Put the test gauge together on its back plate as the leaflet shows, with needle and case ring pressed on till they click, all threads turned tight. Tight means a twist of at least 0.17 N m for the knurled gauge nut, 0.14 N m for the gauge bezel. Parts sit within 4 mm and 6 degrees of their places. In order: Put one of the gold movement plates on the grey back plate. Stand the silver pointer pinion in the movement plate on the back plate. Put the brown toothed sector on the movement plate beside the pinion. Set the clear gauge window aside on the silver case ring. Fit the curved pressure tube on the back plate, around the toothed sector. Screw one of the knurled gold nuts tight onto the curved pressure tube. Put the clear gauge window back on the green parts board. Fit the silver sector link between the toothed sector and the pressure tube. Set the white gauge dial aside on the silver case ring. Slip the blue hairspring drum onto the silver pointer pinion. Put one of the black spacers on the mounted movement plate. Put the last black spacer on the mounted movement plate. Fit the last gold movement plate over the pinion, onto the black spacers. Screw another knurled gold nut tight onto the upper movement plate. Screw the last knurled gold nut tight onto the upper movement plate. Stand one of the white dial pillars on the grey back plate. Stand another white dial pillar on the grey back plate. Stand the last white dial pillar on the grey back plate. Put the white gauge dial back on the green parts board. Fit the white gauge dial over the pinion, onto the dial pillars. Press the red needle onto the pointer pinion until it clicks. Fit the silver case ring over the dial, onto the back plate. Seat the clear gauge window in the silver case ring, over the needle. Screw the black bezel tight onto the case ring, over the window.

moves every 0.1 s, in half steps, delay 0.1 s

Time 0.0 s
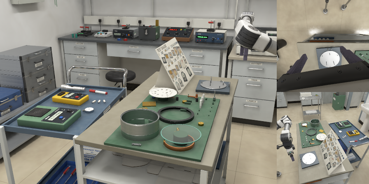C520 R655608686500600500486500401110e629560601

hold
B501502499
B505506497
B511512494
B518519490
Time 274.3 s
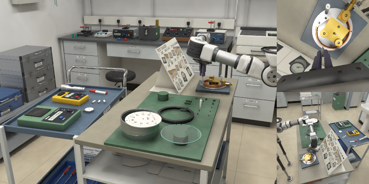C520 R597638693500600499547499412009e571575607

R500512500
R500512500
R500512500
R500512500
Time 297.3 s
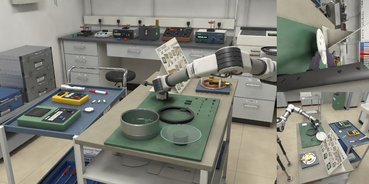C520 R531635621510543590504410543021e583567514

R499520493
R501520494
R500520496
R498520495
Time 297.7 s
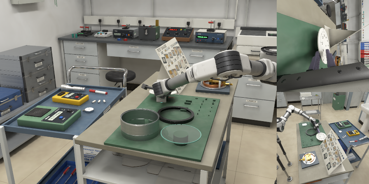C520 R531638620510543590504410543021e582570513

R498520495
R499520493
R500516496
R501512498
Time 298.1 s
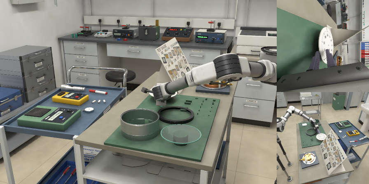C520 R530643619510543590504410543021e582573513

R500508500
hold
hold
hold
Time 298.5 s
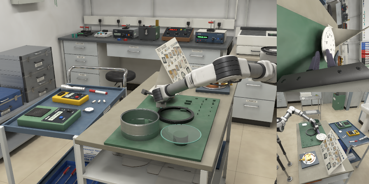C520 R530645619510543590504410543021e581574512

hold
R501498498
R499490482
R496478463
R491452466
R488434488e514458502
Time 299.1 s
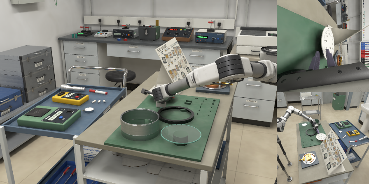C520 R530642614510543590504410543021e583572511

R481438535e490464528
R475454579e466480553
R469464604e454492567
R470470605e454496572
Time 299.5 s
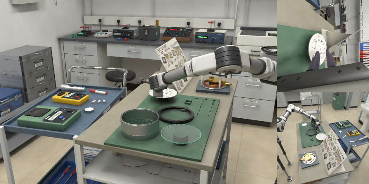C520 R525630623510544589504410543021e582566515

R475474589502500501500e462496564
R482482568
R489490537
R494498513
